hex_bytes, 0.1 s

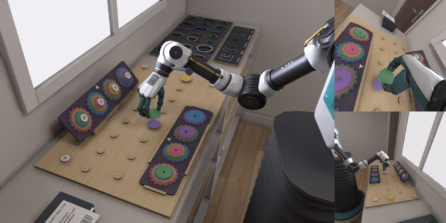R -38 664 867, -1 100 0, -69 -1 -73, 45, tips 15 16 124, 24 75 125, 6 77 125, -10 42 56, -22 41 51. Base. Camera 756, 1 61 79, 100 -2 0

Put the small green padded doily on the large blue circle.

88C6FE80A7EF7F27C5AF5800800800800800800800800800800800800800800800800800800
